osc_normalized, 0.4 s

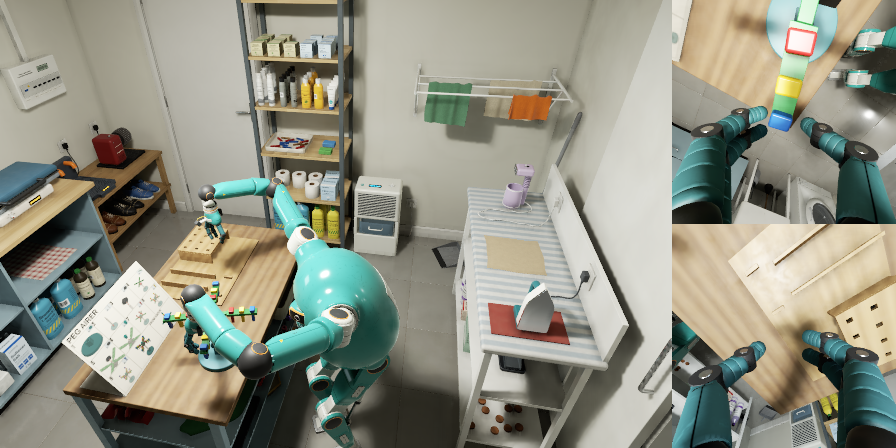R 405 -482 1060, -1 0 -100, 53 -85 0, 40, tips 0 -29 146, 12 28 147, -12 28 147. L 490 110 1059, 5 -3 -100, -100 2 -5, 36, tips 0 27 145, 12 -26 147, -12 -26 147. Base. Camera 322 1119 2201, -23 -78 -58, -96 29 -2

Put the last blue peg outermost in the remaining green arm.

[0.000, 0.000, 0.000, 0.000, 0.000, 0.000, 0.36, 0.000, 0.000, 0.000, 0.000, 0.000, 0.000, 0.000, 0.000, 0.000, -0.004, 0.008, 0.207, 0.000, 0.000, 0.000, 0.43, 0.000, 0.000, 0.000, 0.000, 0.000, 0.000, 0.000, 0.000, 0.000, 0.000, 0.000, 0.000]
